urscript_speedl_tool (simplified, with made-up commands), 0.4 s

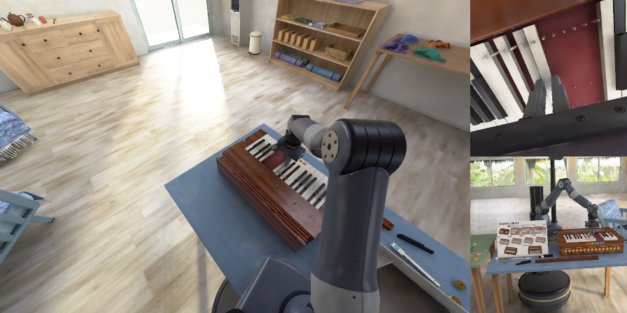R 233 631 476, 0 100 0, -65 0 76, 12. Base. Camera 775, 0 78 63, 100 0 0

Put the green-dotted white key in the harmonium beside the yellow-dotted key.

speedl(in_tool([0.002, -0.001, 0.000, 0.00, 0.00, 0.00]), a=5)
rq_move(193)
set_base([0.000, 0.000, 0.000])
